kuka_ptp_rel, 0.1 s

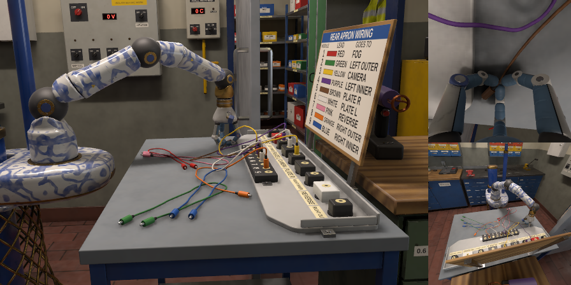R joints -11 58 27 61 -25 66 -124, 611 244 849, 0 0 -100, -94 33 0, 7, tips 0 -11 133, 10 6 133, -10 6 132. Torso joints 493. Base. Camera 520 -1242 1203, 3 97 -22, 100 -4 -3

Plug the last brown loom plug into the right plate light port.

PTP_REL {A1 -0.01, A2 0.03, A3 0.00, A4 -0.05, A5 0.00, A6 0.02, A7 -0.02}
GRIP(5.0)
SET_index({index_x -1.5, index_y -0.7, index_z 0.1})
SET_middle({middle_x -4.1, middle_y 2.8, middle_z 0.0})
